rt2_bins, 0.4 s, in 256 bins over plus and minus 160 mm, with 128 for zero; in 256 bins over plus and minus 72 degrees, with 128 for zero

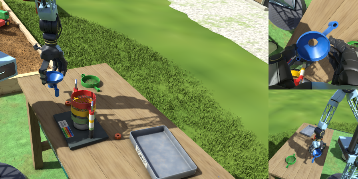R 122 466 925, 0 -1 -100, -20 98 -1, 104, tips 0 -65 176, 30 56 178, 0 63 178, -30 56 178. Base. Camera 1096 -392 1652, -41 75 -52, 83 54 12

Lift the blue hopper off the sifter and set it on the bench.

0 113 140 66 128 128 128 105 128 128 128 128 128 128 128 128 128 128 128 128 128 128 128
